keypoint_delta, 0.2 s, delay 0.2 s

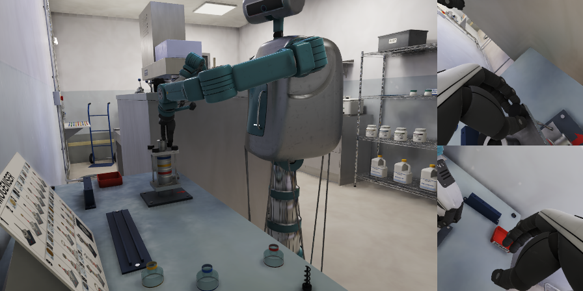R -197 50 1286, 0 100 0, -96 0 -28, 38, tips 14 20 124, 24 73 125, 7 73 125. L -203 185 1126, 0 100 0, 43 0 -90, 18, tips 17 -30 124, 24 -64 125, 6 -62 125. Base. Camera 393, -1 18 98, 100 3 0

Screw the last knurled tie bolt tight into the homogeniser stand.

R500500500t500500500m500500500 L500500500509500500493500501t499502500i500498500m500498500 B500500500
